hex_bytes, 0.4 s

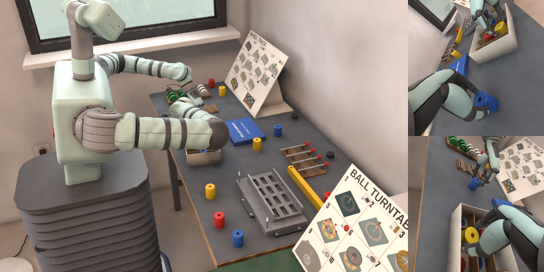R -98 820 1301, -12 99 -2, 48 7 87, 19, tips 13 17 105, 12 60 105, 5 37 53. L -76 824 1495, 0 100 0, -71 0 71, 16, tips 12 -19 105, 12 -59 105, 5 -36 62. Base. Camera 1648, -3 53 85, 100 6 0

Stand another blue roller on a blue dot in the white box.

800802806800800800B208017DA8007FD826801800800800800800800800800800FD18067CF7F08048357EF8017FF7DC800800800
